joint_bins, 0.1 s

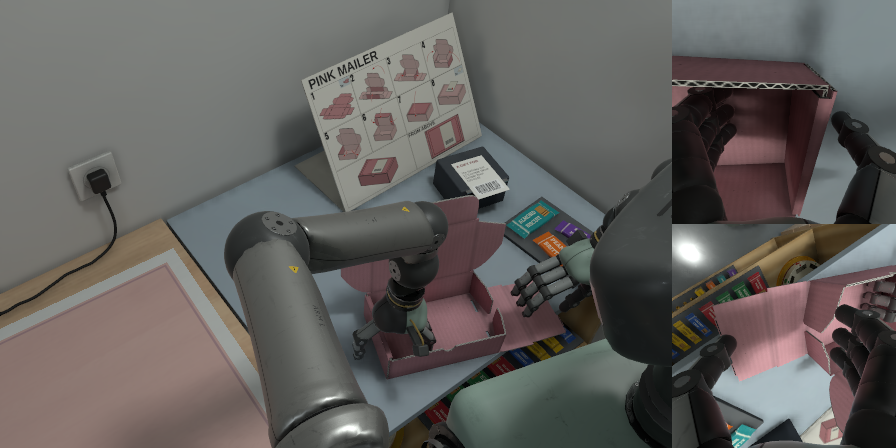R joints 90 71 -117 110 -45 12 42, 447 -275 81, 5 48 -87, 7 87 48, 93, tips 0 -56 145, 23 55 147, 0 55 147, -23 55 147. L joints 86 3 -114 83 -71 -3 75, 487 8 26, 1 10 -99, 10 99 10, 95, tips 0 56 145, 23 -55 147, 0 -56 147, -23 -56 147. Torso joints 779. Base. Camera -78 323 1059, 63 -24 -74, -35 -94 0

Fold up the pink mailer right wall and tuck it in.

128 128 128 127 128 128 128 189 128 128 128 128 128 128 128 128 128 128 128 128 128 128 128 128 128 128 128 196 128 128 128 128 128 128 128 128 128 128 129 128 128 128 128 128
